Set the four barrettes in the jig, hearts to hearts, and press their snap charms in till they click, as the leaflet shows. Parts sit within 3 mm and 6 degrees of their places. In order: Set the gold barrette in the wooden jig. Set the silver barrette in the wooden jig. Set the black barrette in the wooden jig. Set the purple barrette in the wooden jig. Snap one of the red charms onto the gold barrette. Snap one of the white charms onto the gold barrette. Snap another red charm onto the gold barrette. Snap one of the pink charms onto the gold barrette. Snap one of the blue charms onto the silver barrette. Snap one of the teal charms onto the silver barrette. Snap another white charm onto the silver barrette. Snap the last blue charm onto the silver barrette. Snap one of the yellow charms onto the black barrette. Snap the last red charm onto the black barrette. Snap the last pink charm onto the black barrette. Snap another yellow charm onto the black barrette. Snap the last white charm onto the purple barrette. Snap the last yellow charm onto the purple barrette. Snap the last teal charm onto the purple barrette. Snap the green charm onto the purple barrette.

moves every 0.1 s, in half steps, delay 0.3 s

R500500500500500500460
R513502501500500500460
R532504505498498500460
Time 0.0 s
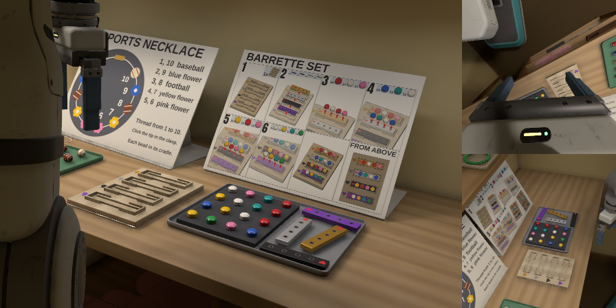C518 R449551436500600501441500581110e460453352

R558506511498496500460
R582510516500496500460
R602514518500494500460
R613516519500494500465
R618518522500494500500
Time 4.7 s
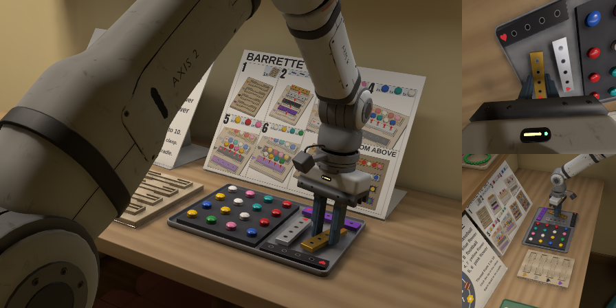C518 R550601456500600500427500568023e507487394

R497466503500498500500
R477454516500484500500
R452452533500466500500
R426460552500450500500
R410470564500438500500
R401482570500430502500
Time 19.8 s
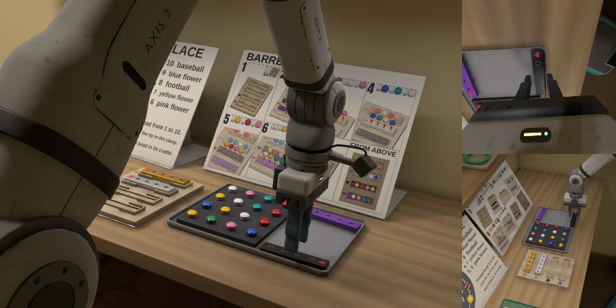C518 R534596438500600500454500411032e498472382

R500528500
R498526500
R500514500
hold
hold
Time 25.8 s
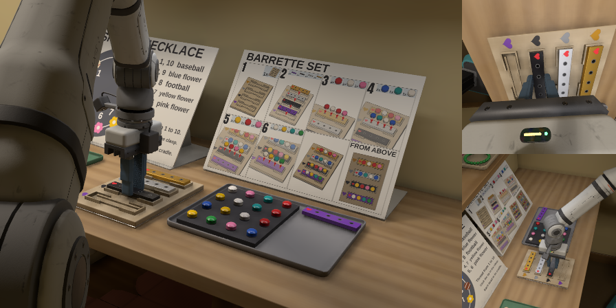C518 R462598486500600500549500587030e463488408

R500490500
R500476500
R514466497
R538464495500502500500
R566468493
R590474490500502500500
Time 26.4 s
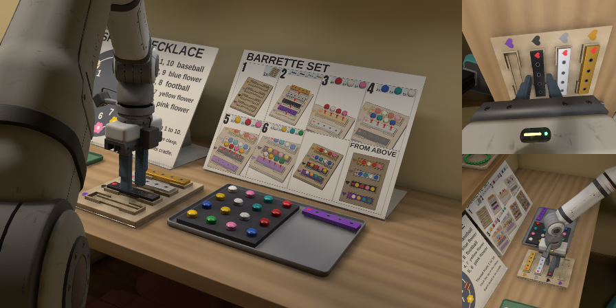C518 R463594485500600500549500587031e463486407

R606482488500502500500
R612490487500504500500
R612496487
R612498487500502500500
R614500488500504500500
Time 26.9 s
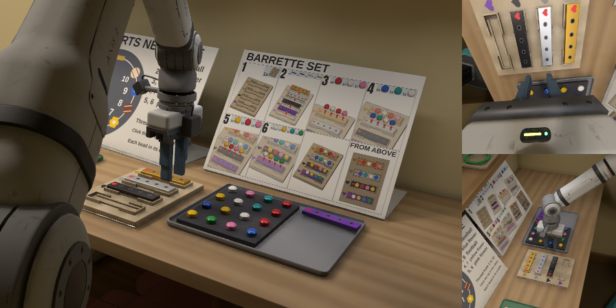C518 R487588483500600500551500586031e475483403

R614500488
R612500487500504498500
R612500487
R612502487500502500500
R612504487500502500500
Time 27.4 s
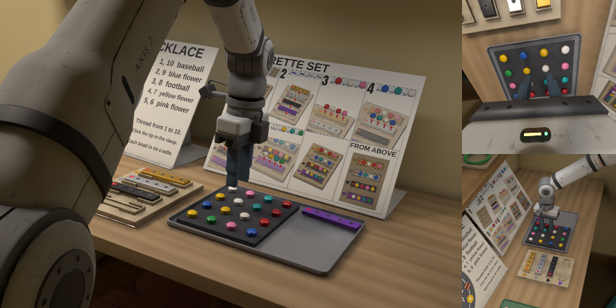C518 R517588480500600500553500584031e489486402

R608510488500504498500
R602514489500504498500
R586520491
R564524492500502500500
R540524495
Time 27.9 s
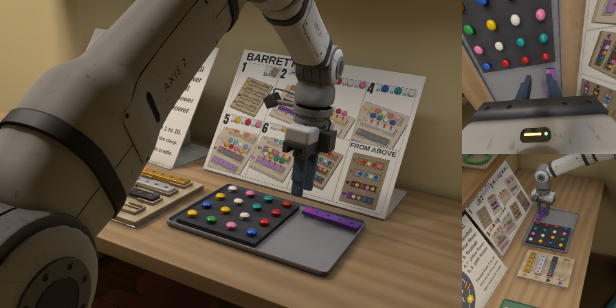C518 R546590477500600500556500583031e504494402

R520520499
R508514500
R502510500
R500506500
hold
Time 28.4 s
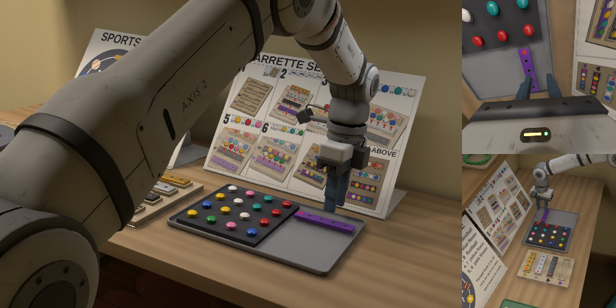C518 R557596476500600500557500583031e510501404

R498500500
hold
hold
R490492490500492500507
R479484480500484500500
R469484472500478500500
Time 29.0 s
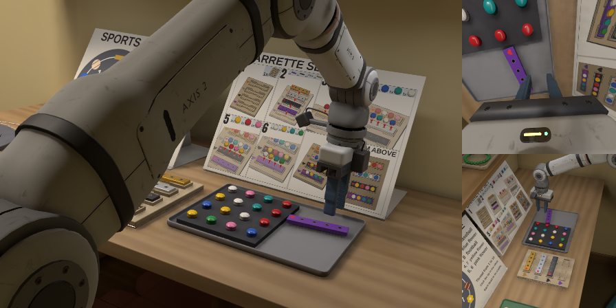C518 R557596476500600500557500582031e510501404

R467490473500476500500
R474494475500478500500
R481496482500484500500
R489504488500492500500
R495512495500496500500
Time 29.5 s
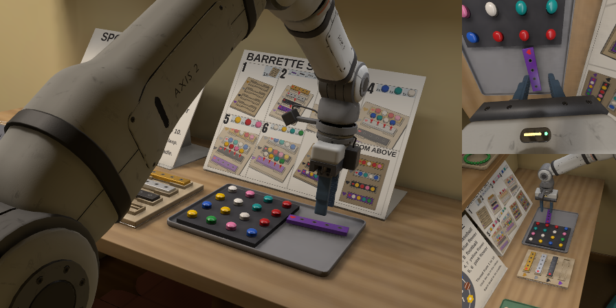C518 R550594469500600500540500592038e506492399

R498514498
R500510500
R500504500
hold
hold
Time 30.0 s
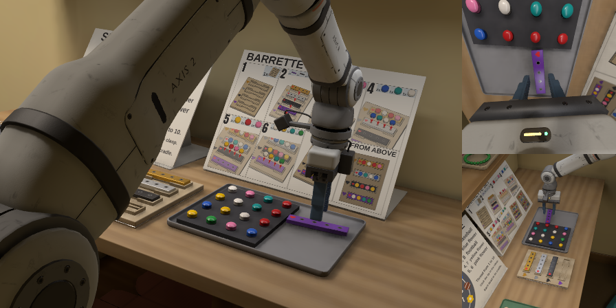C518 R548596468500600500536500593038e506491399

R500518500
R500534500
R500532500
R500516500
hold
hold
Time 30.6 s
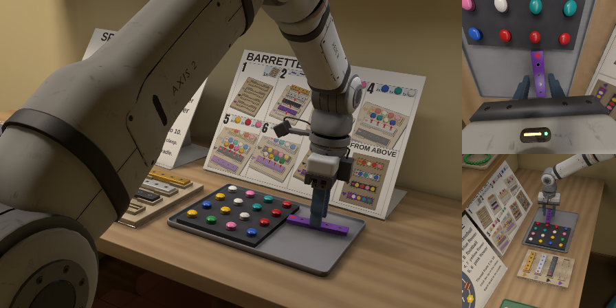C518 R548601468500600500536500593038e507494401

R500500500
hold
R500500500500500500462
hold
hold
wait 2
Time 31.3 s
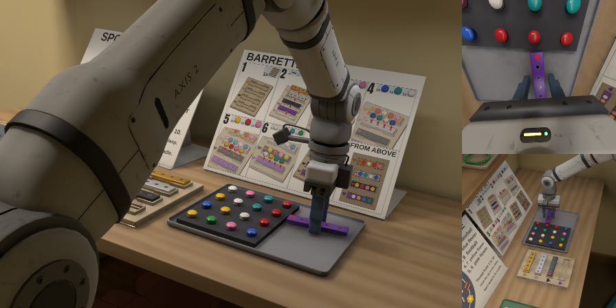C518 R548602468500600500536500593035e507494401

hold
R500496500
R500482500
R496466501
R476452501
R447448502500502500500
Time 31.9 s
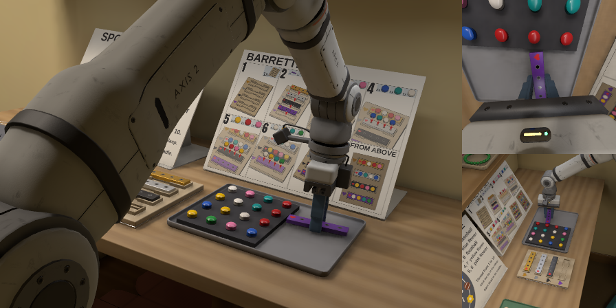C518 R548601468500600500536500593023e507494400

R419454506500504500500
R401468508500504500500
R393482508498504500500
R391488506498504502500
R389494507500506502500
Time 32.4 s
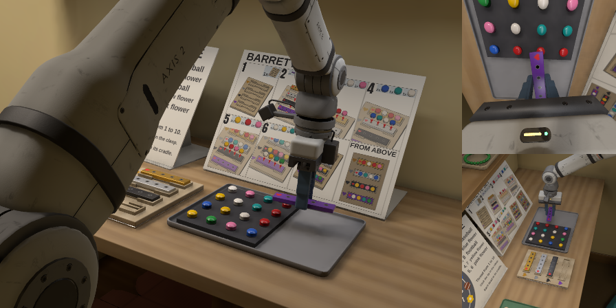C518 R533589469501600500538500592023e497484397

R389496507
R389498507500504500500
R389500509500504500500
R389500509500506500500
R391500506
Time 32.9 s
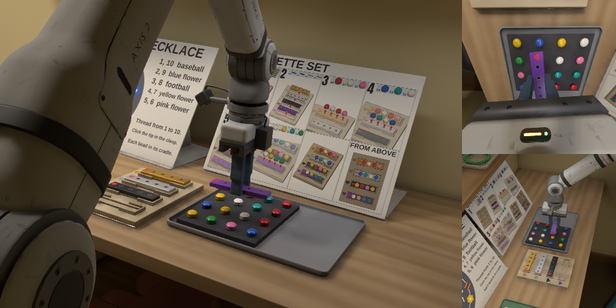C518 R506588471500600500542500591023e482478396

R391498506500504502500
R391500508500506502500
R397504509
R407510507500504500500
R427516504
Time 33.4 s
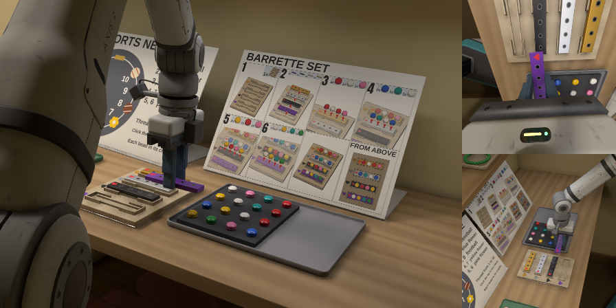C518 R477588473500600500546500589023e468476397

R448522504
R470522503498502502500
R486518501
R496512499
R500508498
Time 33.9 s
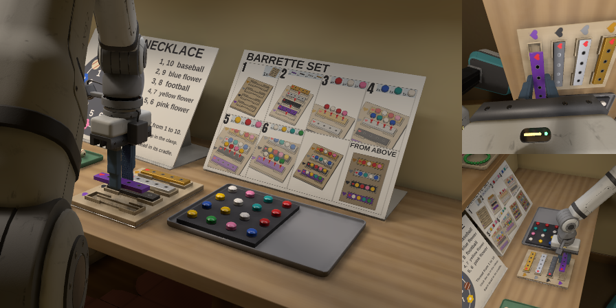C518 R457592474500600500548500588023e460479400

R500504500
hold
hold
hold
R502510500
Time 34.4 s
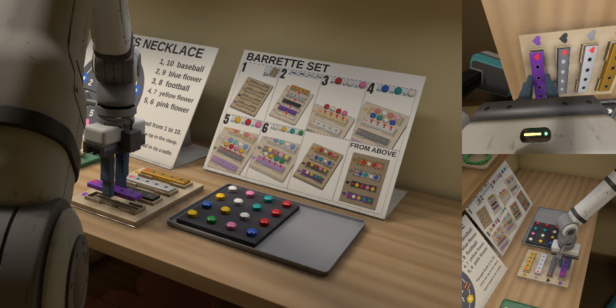C518 R456595474499600500549501587023e460480401

R502520500
R500522500
R500514500
R500510500
R500506500
R500504500
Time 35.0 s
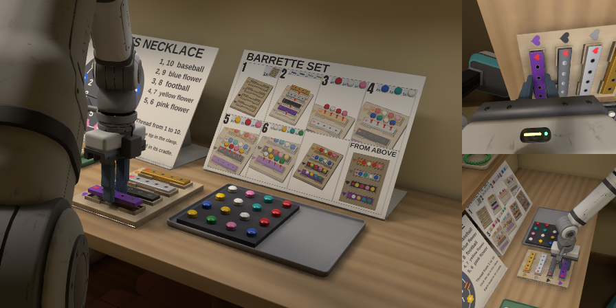C518 R456598474499600499549501587023e460481402

hold
hold
hold
R500498500502500500510
R500498500502500500506
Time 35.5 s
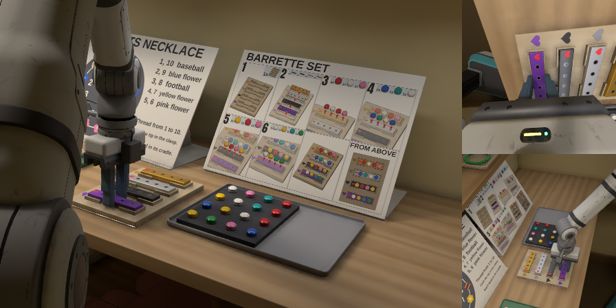C518 R456600474499600500549501587023e460482403

hold
R500500500
R500492500
R500478500
R512466499
R535458500
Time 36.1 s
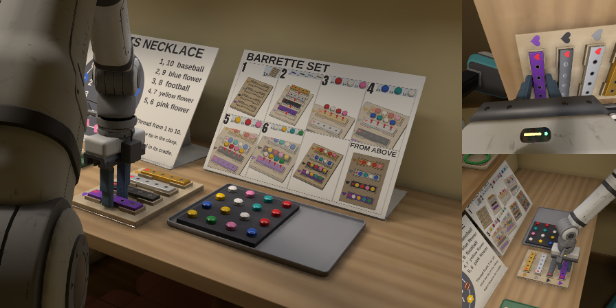C518 R456599474500600500549500587029e460481402

R562460500
R582470500
R595482501
R600488500
R602494499
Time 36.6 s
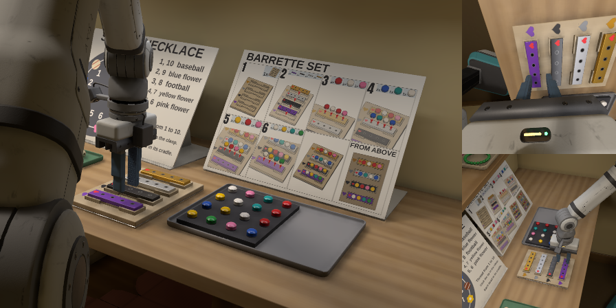C518 R465590474500600501549500587029e465477398

R603496501
R603500501
R600500500
R600500500
R603500501
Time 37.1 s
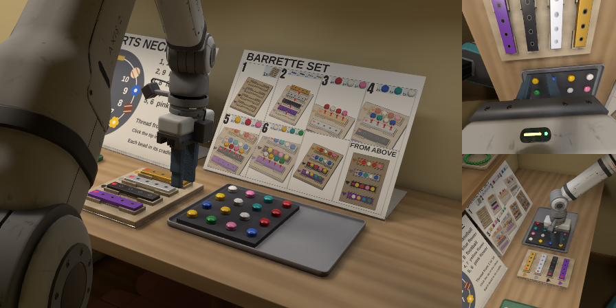C518 R492588475499600500549500587029e478479398

R598504500
R592510499
R576514501
R558522501
R537524500
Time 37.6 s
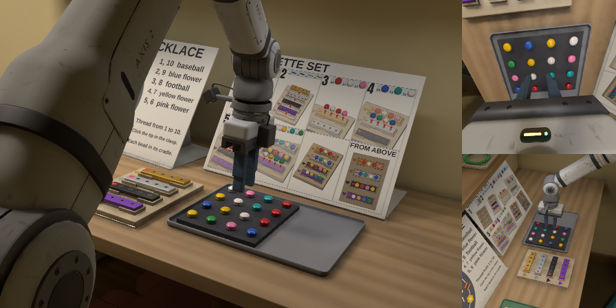C518 R519588475499600500549500587029e491484400

R518520500
R508514498
R502510500
R500506500
hold
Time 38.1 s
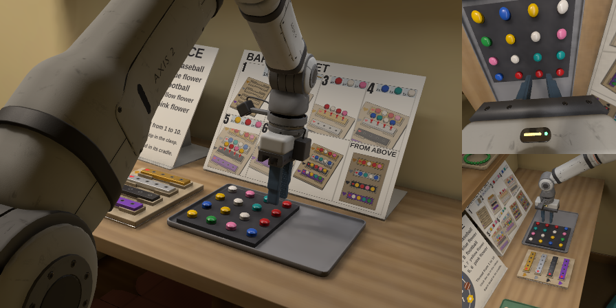C518 R530594475500600500549500587029e497489402

hold
hold
R498518500
R496532501
R498530500
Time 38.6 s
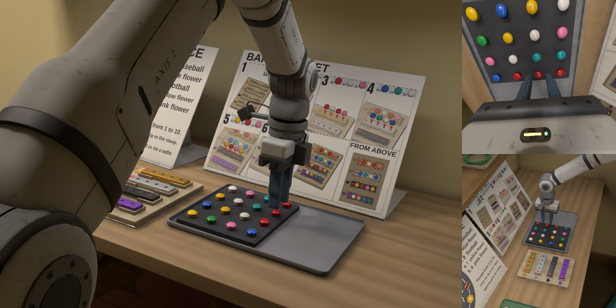C518 R530595475500600500549500587029e497489402

R500514500500502500500
R500504498
hold
R500500500
hold
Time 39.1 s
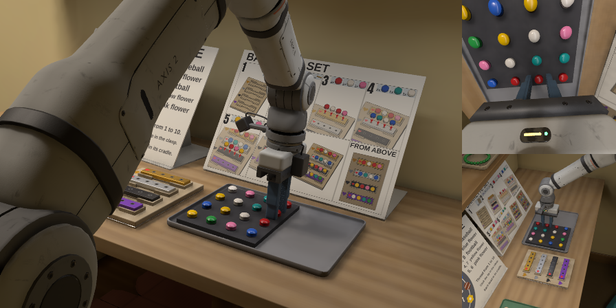C518 R530601475500600500549500587029e497492404

R500500500500500500471
hold
hold
hold
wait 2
R500496500
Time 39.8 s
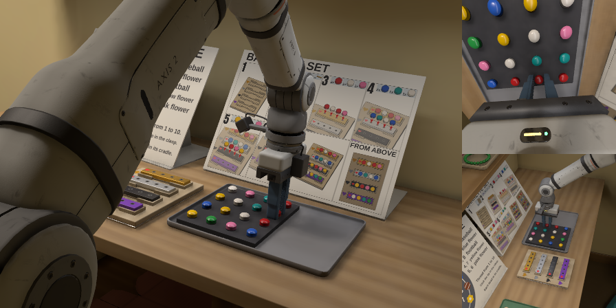C518 R530601475500600500549500587017e497492404

R500488500
R497474503
R480460511
R460452523
R441458536
R426468546
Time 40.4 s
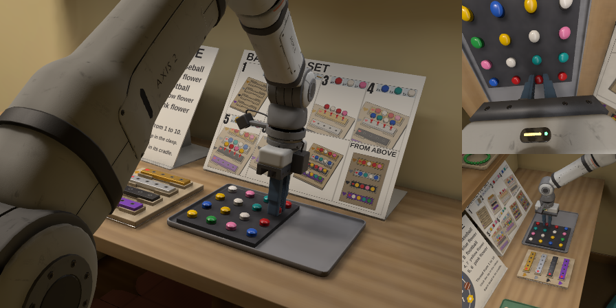C518 R529597476500600500550500587017e496490403

R419482549
R415490550
R415496550
R417498550
R417500552
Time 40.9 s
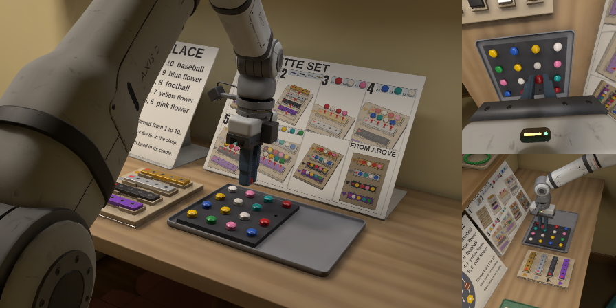C518 R512588486500600500550500587017e486490407

R417500552
R415500550
R417500550
R422500546
R430502543
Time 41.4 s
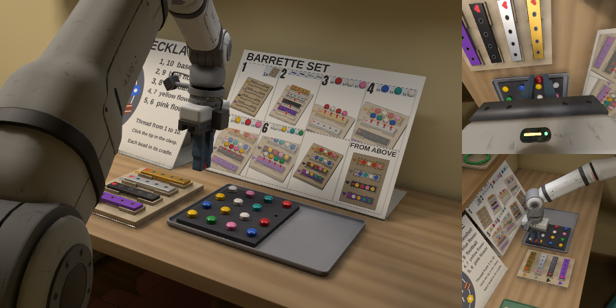C518 R487588501500600500550500587017e475498414

R444504533
R460510523
R478514513
R489516507
R497512503
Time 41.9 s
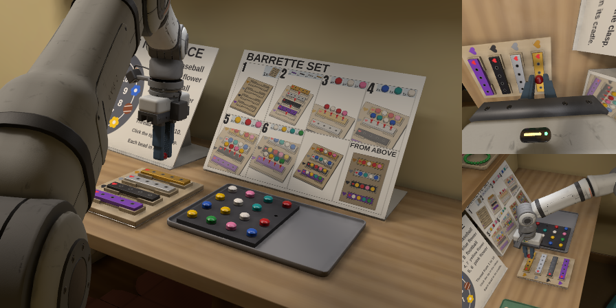C518 R471589511500600500550500587017e467508421

R498508500
R500504500
hold
hold
hold
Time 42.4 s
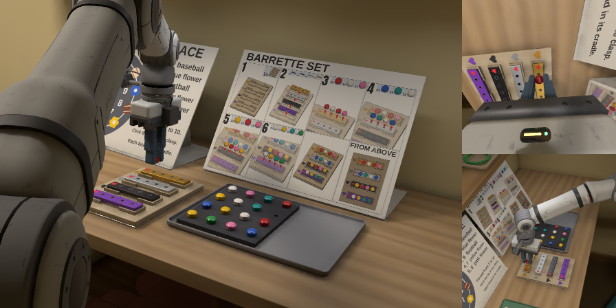C518 R468592512500600500550500587017e466510422

R500510500
R498520498
R498522498
R500516500
R500516500
R500520500
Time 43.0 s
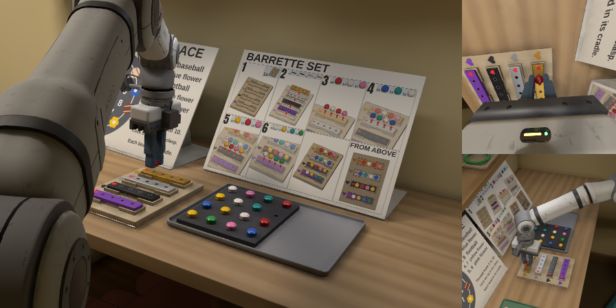C518 R468595512500600500550500587017e466511422

R500522498
R500526498
R500528498
R500524498
R500514498
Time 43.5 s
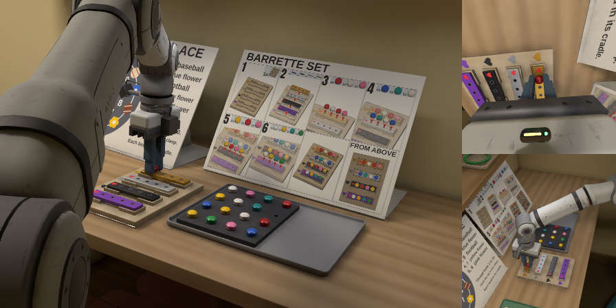C518 R468597512500600501550499587017e466512423

R500502498
R500500498
R500498500
R500498500
hold
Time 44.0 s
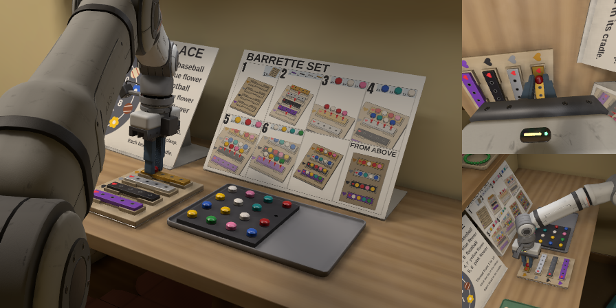C518 R468597512500600500550500587017e466512422

hold
hold
R500500500500500500512
hold
hold
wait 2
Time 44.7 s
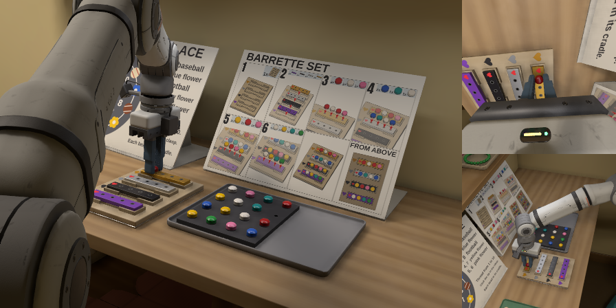C518 R468597512500600500550500587017e466512423

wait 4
R500486500
R503472497
R523466493
R546468487
R574476481
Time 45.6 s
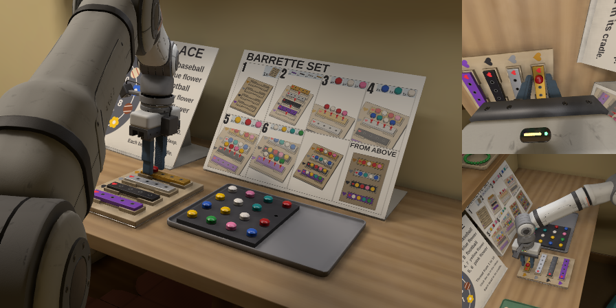C518 R468594512500600500550500587029e466511422

R591482475
R599492473500498500500
R601498473
R595508474
R587516476
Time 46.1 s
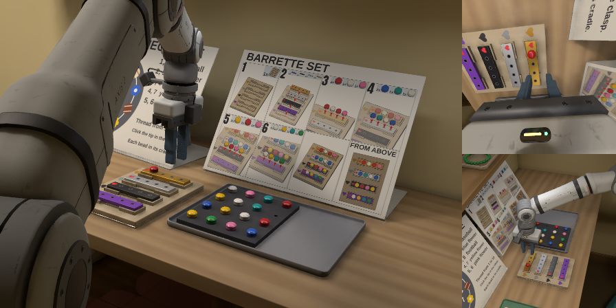C518 R485589507500600500549500587029e476504418

R567522481
R548524485
R527522492
R512518497
R504514499
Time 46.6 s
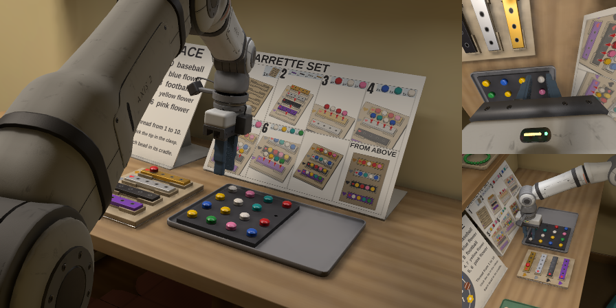C518 R507592501499600500549500587029e486504416

R502508500
hold
R500500500
hold
hold
